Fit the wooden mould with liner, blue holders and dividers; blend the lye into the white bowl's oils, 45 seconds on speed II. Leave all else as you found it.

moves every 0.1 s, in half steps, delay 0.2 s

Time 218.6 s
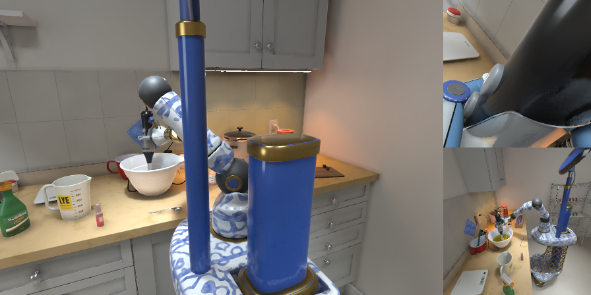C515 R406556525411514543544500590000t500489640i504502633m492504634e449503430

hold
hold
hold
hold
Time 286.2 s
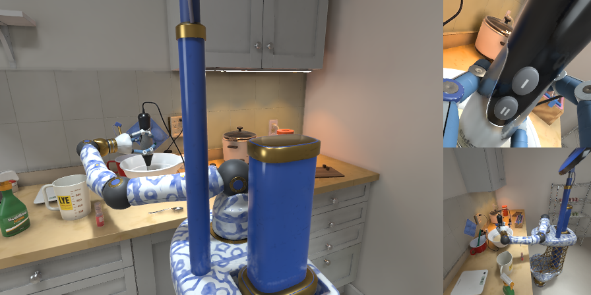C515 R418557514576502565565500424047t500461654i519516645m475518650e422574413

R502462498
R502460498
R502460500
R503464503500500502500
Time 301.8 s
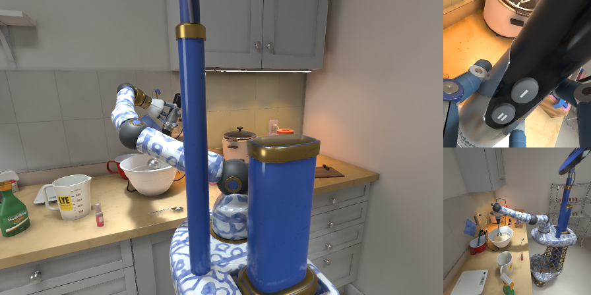C515 R443536538567552553562500421047t500461654i516517644m473517650e430534435

hold
hold
hold
hold
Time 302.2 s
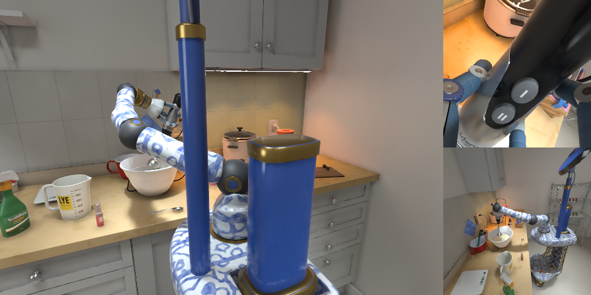C515 R443536538567552553562500421047t500461654i516517644m473517650e430534435

hold
hold
hold
hold
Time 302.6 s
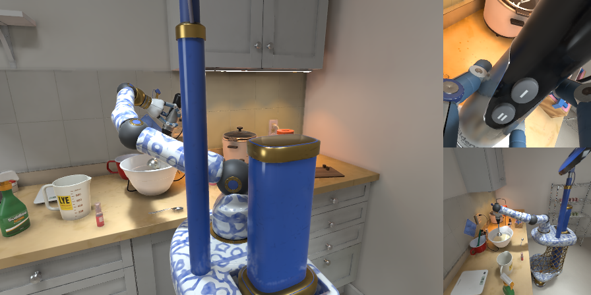C515 R443536538567552553562500421047t500461654i516517644m473517650e430534435

hold
hold
hold
hold
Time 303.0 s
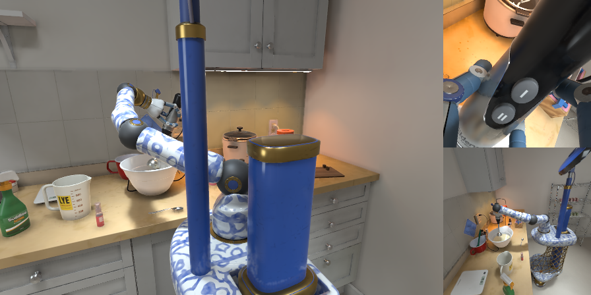C515 R443536538567552553562500421047t500461654i516517644m473517650e430534435

hold
hold
hold
hold
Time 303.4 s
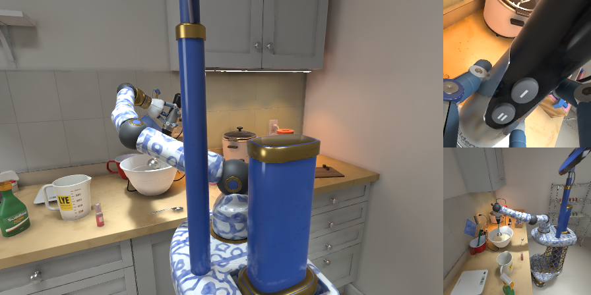C515 R443536538567552553562500421047t500461654i516517644m473517650e430534435

hold
hold
hold
hold
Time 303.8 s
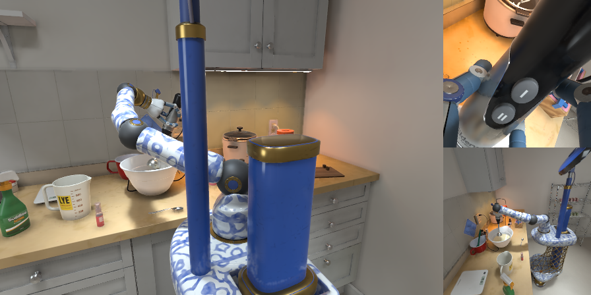C515 R443536538567552553562500421047t500461654i516517644m473517650e430534435

hold
hold
hold
hold
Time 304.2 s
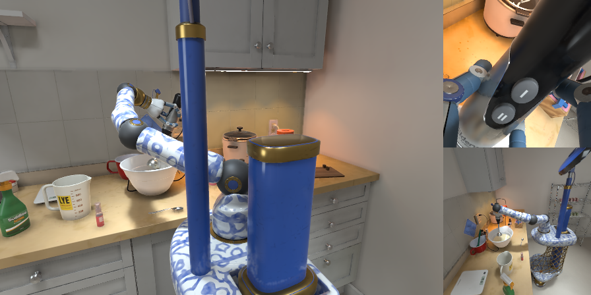C515 R443536538567552553562500421047t500461654i516517644m473517650e430534435

hold
hold
hold
hold
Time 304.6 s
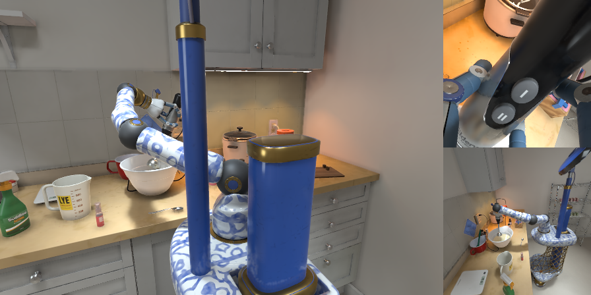C515 R443536538567552553562500421047t500461654i516517644m473517650e430534435

hold
hold
hold
hold
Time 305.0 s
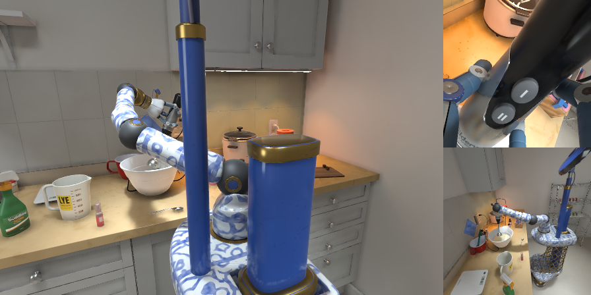C515 R443536538567552553562500421047t500461654i516517644m473517650e430534435

hold
hold
hold
hold
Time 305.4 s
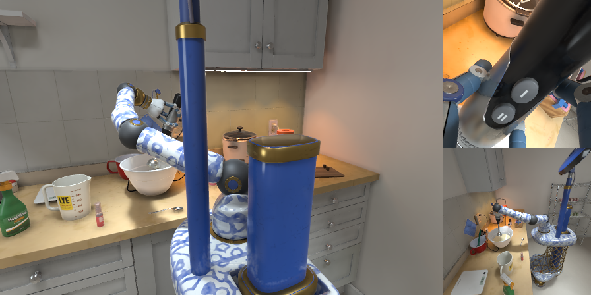C515 R443536538567552553562500421047t500461654i516517644m473517650e430534435

hold
hold
hold
hold
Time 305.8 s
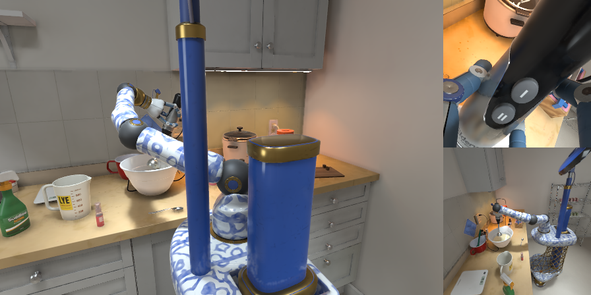C515 R443536538567552553562500421047t500461654i516517644m473517650e430534435

hold
hold
hold
hold
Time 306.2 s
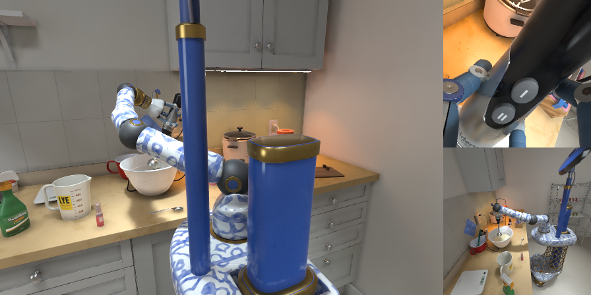C515 R443536538567552553562500421047t500461654i516517644m473517650e430534435

hold
hold
hold
hold
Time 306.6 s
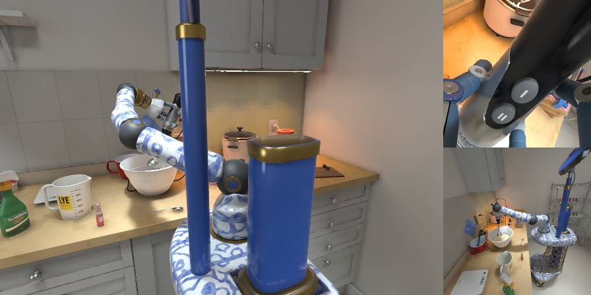C515 R443536538567552553562500421047t500461654i516517644m473517650e430534435

hold
hold
hold
hold
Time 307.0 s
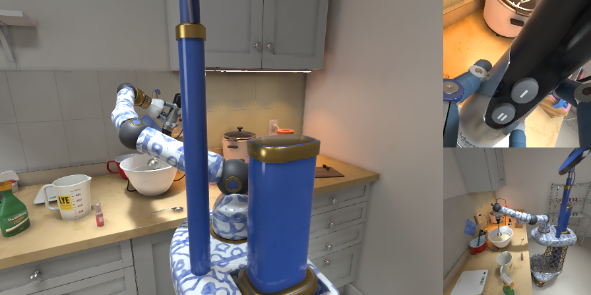C515 R443536538567552553562500421047t500461654i516517644m473517650e430534435

hold
hold
hold
hold
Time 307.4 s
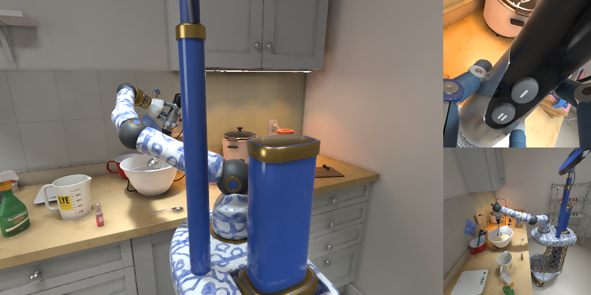C515 R443536538567552553562500421047t500461654i516517644m473517650e430534435

hold
hold
hold
hold
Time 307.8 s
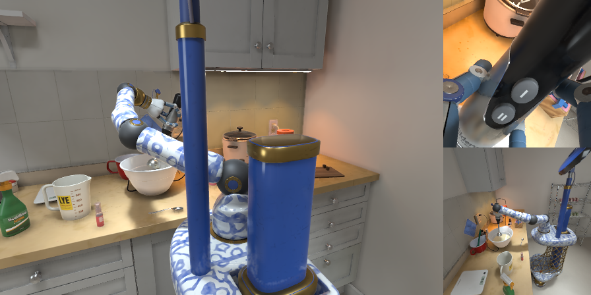C515 R443536538567552553562500421047t500461654i516517644m473517650e430534435

hold
hold
hold
hold
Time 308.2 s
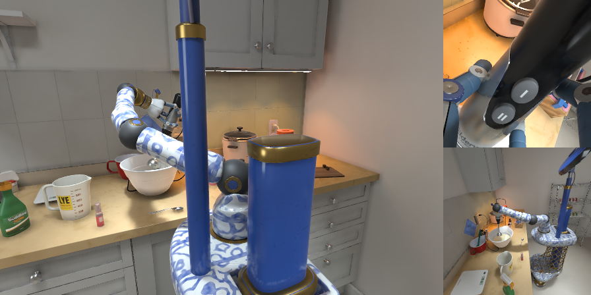C515 R443536538567552553562500421047t500461654i516517644m473517650e430534435

hold
hold
hold
hold
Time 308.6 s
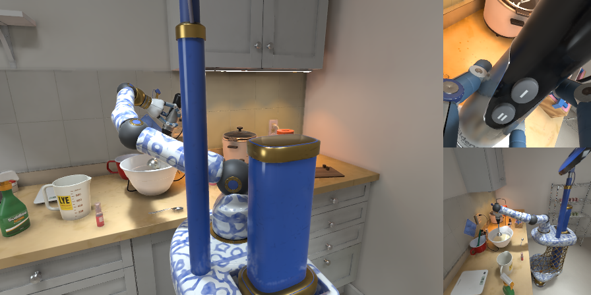C515 R443536538567552553562500421047t500461654i516517644m473517650e430534435

hold
hold
hold
hold
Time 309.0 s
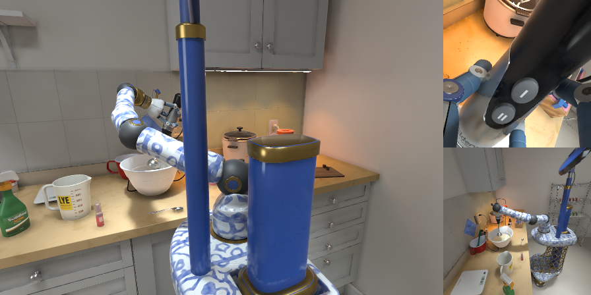C515 R443536538567552553562500421047t500461654i516517644m473517650e430534435

hold
hold
hold
hold
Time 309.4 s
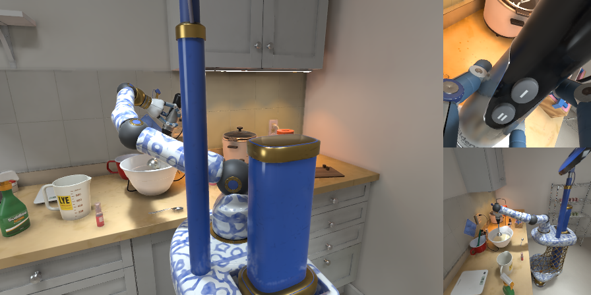C515 R443536538567552553562500421047t500461654i516517644m473517650e430534435

hold
hold
hold
hold
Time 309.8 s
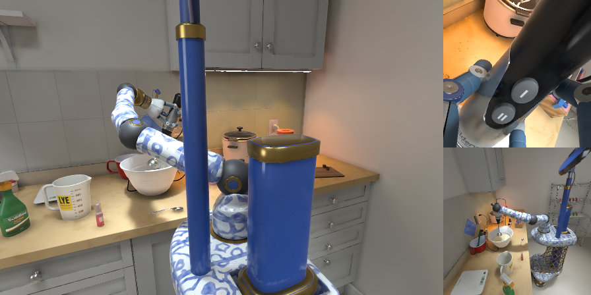C515 R443536538567552553562500421047t500461654i516517644m473517650e430534435

hold
hold
hold
hold
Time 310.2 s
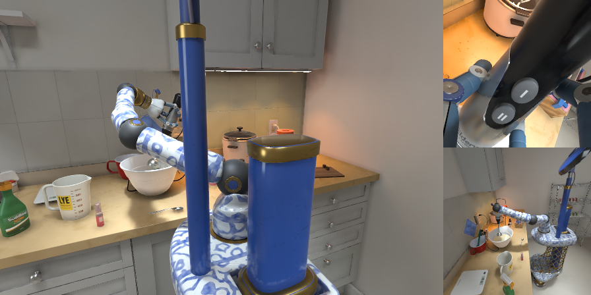C515 R443536538567552553562500421047t500461654i516517644m473517650e430534435

hold
hold
hold
hold
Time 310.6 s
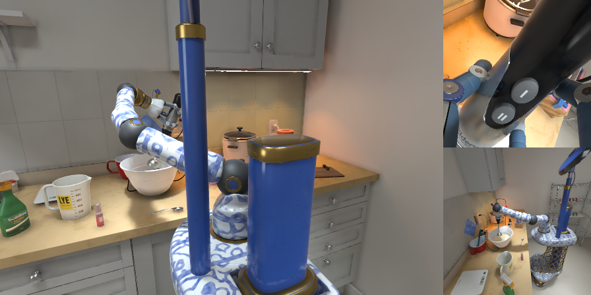C515 R443536538567552553562500421047t500461654i516517644m473517650e430534435

hold
hold
hold
R500478498
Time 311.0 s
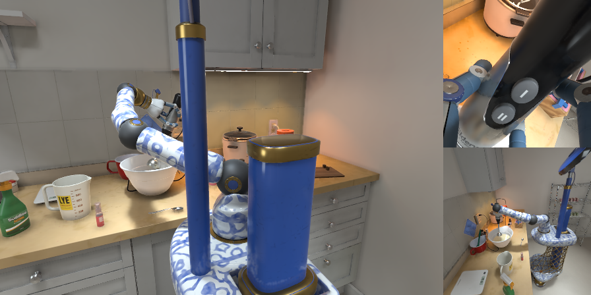C515 R443536538567552553562500421047t500461654i516517644m473517650e430534435

R500458498
R507442497
R511438498e514474518
R525440498500498500500
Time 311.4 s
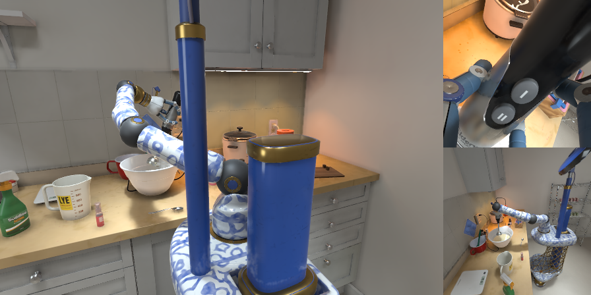C515 R443531538567552552562499421047t500461654i516517644m472517650e432531437

R541450499498496498500
R564458498497496495500
R579466498497496493500
R585474503495496495500
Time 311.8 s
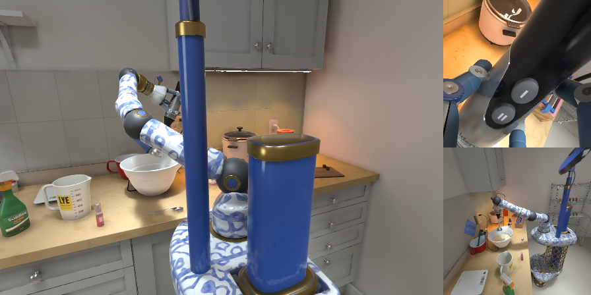C515 R450519538567551553563498423047t500461654i516517644m473517650e434525436

R582484511494494499500
R582500527491492504500
R578516543487490511500
R576526554486490515500
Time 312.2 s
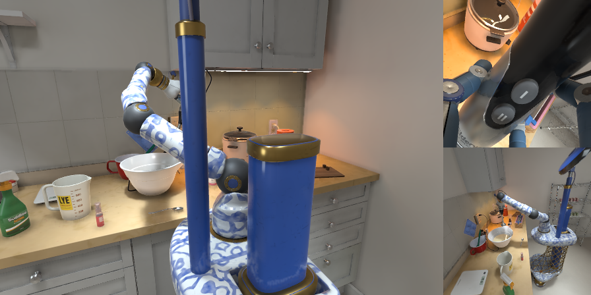C515 R468516540566552554566493425047t500461654i516517644m472517650e436520434

R573530558486488517500
R573530558484488517500
R573532558486488517500
R566542554488492518500
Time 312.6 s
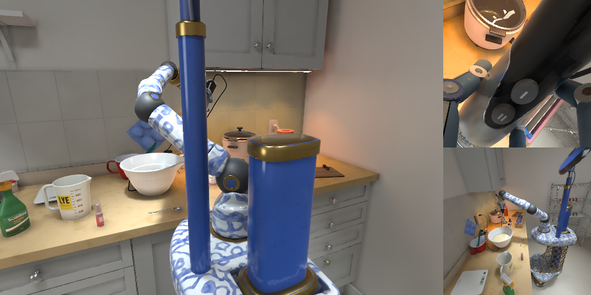C515 R485523552556564552572492431047t500461654i515517644m473517650e446512444

R552552549488496518500
R539566544490500516500
R532578540493504513500e517526553
R526582537493508513500e513534552
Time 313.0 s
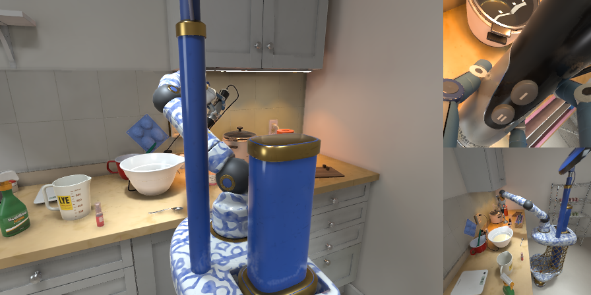C515 R498534563546575547576494435047t500461654i516517644m473517650e456510457

R523576534493508513500e517528549
R521558525496506509500e516520537
R515538516496504507500e513514524
R505518505e508506512
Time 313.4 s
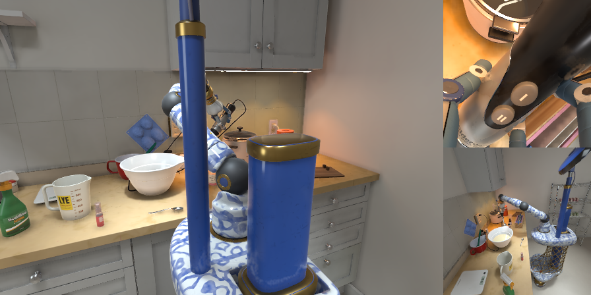C515 R504552571542581541573497431047t500461654i515517644m473517650e458516467

Re504498501
R498494498
hold
hold
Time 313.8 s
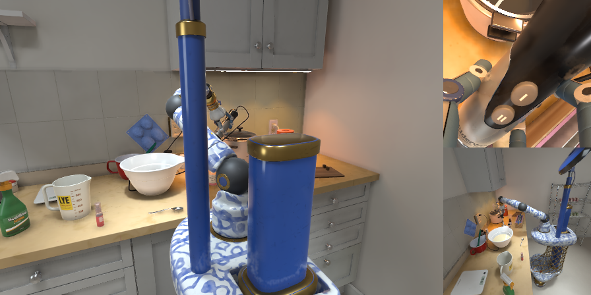C515 R505556572541582539572498430047t500461654i516517644m473517650e459517469

hold
hold
hold
hold
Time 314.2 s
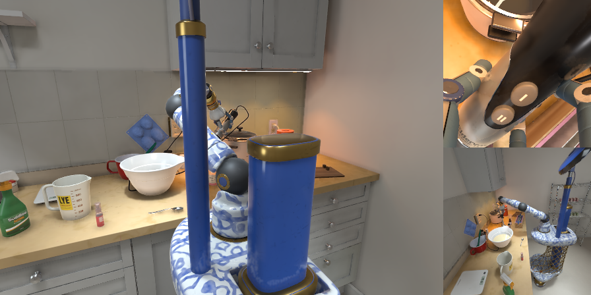C515 R505556572541582539572498431047t500461654i516517644m473517650e459517469

hold
hold
hold
hold
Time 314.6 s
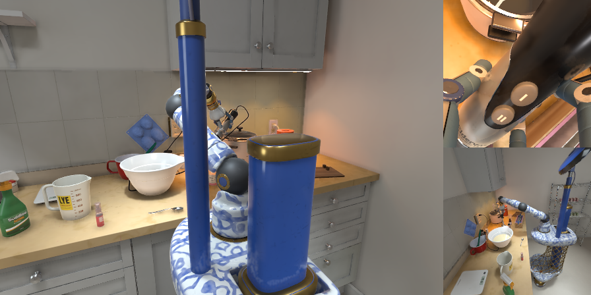C515 R505556572541582539572498431047t500461654i516517644m473517650e459517469

hold
hold
hold
hold
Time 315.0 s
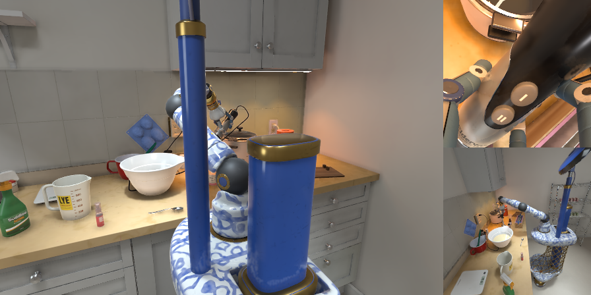C515 R505556572541582539572498431047t500461654i516517644m473517650e459517469

hold
hold
R497512497497502505500
R493532496493506513500
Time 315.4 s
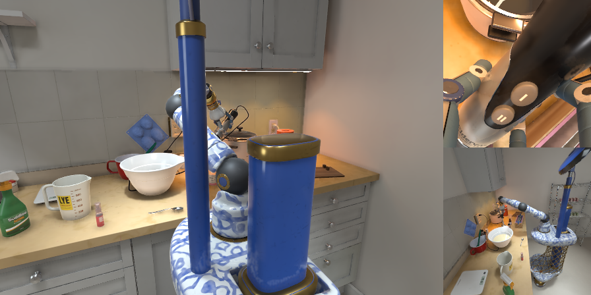C515 R505556572541582539572498431047t500461654i516517644m473517650e459517469

R489552495490508518500
R485564493487510522500
R483568492484510523500
R483570492484510525500
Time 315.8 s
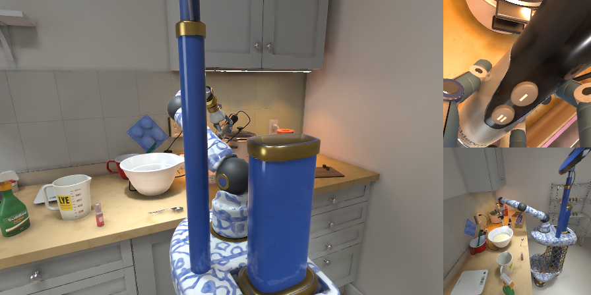C515 R503565572534588533569500427047t500461654i516517644m473517650e461520473

R485572493485512527500
R485570493486512526500
R487564495486508524500
R488560499486506524500
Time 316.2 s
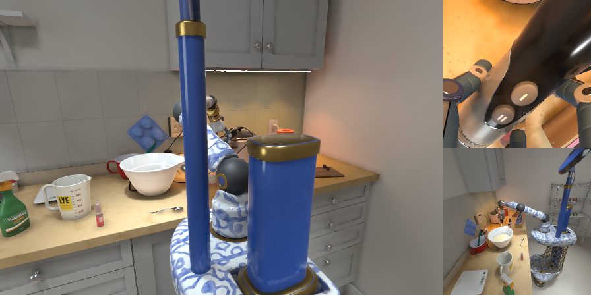C515 R499582570520596521562504422047t500461654i516518644m473517650e466524479

R490556500488506524500
R489554502488506524500
R489552502489506522500
R490550506491504521500e526536529
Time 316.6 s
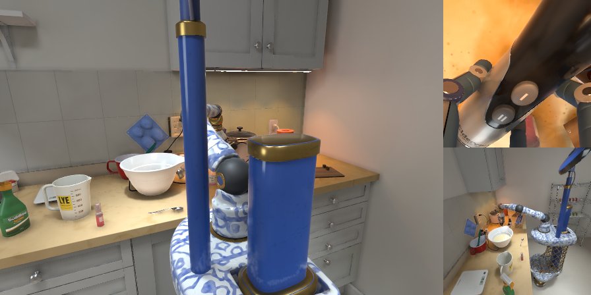C515 R496596570505599511557506418047t500461654i516517644m474517650e472529485

R488540508494500517500e521534523
R488528509496498509500e519524517
R488520509499498506500
R487518511500496502500
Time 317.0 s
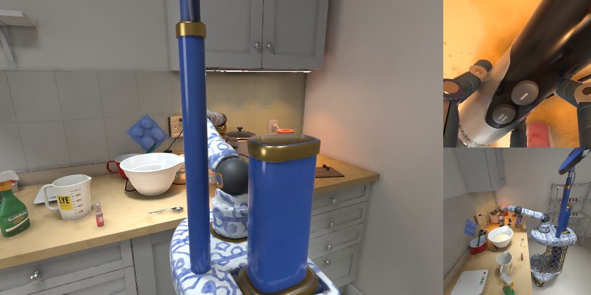C515 R493607571493600504555507417047t500461654i516517644m474518650e477536490

R487516511500494502500
R488516509502494502500
R492514506
R497512503
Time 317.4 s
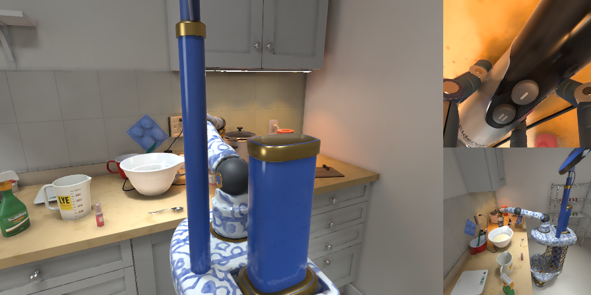C515 R490612574491600503557507418047t500461654i517517644m474518650e478540493

R500512500500500500500
R500512500
hold
R500498498502500498500
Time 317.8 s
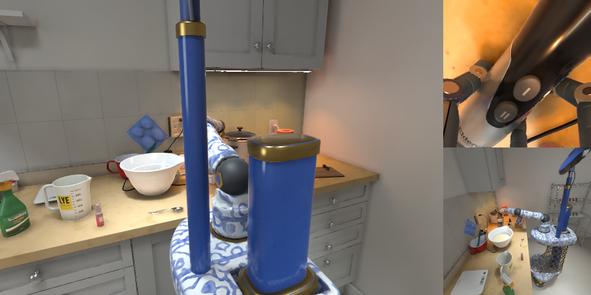C515 R489616575491600503558508419047t500461654i517518644m475518650e479542493

hold
R500494500
hold
hold
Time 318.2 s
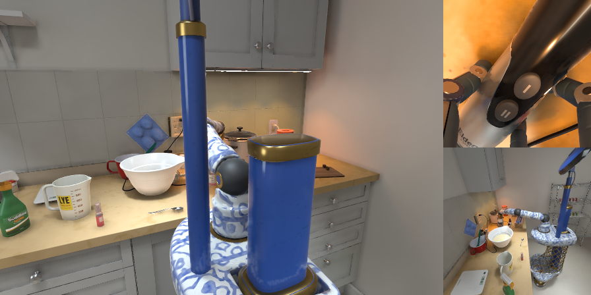C515 R489617575491600504558508419047t500461654i517517645m475518650e478542493

hold
hold
hold
hold
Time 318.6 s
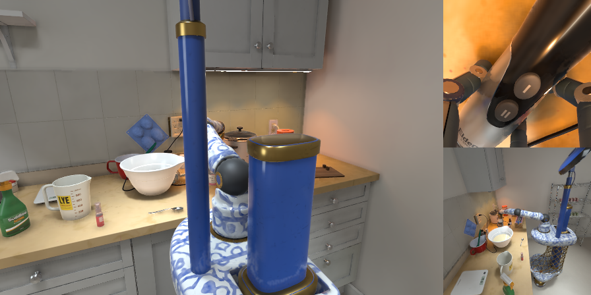C515 R489617575491600504558508419047t500461654i517517645m475518650e478542493

hold
hold
hold
R500500498t500508499i495493497m500497500
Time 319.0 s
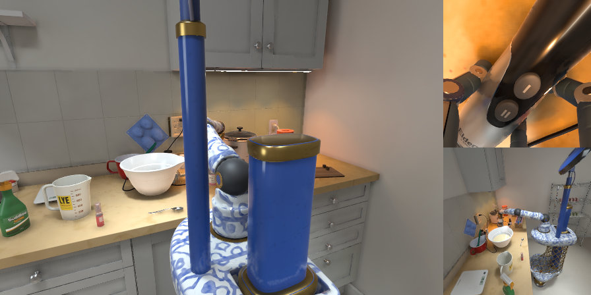C515 R489617575491600504558508419047t500461654i517517645m475518650e478542493

Rt500502500i499498499m500499500
Rt500499500i501500500m499500500
R500498500t500499500i502500500m498501500
Rt500498499i502500500m497501500
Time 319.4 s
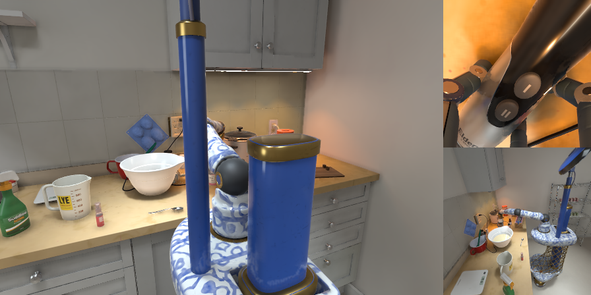C515 R489617575491600504558508419048t500460654i518518645m475518649e478542493

Rt500498499i502501500m496502500
Rt500499497i508502500m494502499
Rt500496495i516505501m492502498
Rt500499494i521505501m491503498
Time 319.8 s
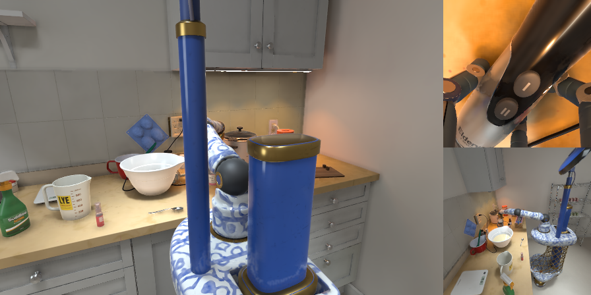C515 R489617575492600504558508419053t500458653i520520645m472519649e478542493

Rt500497495i520506501m488505498
Rt500494498i519507501m487507499
Rt500489499i517508500m485508499
Rt500490500i515508500
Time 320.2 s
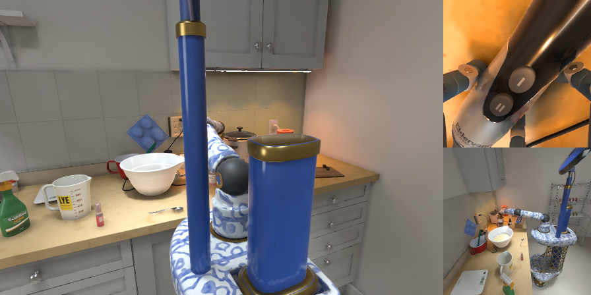C515 R489617575492600504558508419075t500456647i541525646m462523647e478542493

Ri513506499m494503499
Ri510505499m499500500
Rm502499500
hold
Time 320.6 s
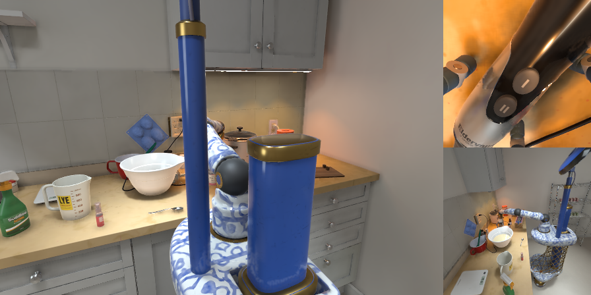C515 R489617575492600504558508419103t500445647i557533647m450529646e478542493

hold
Ri500499500m501499500
Ri499499500
Ri498499500
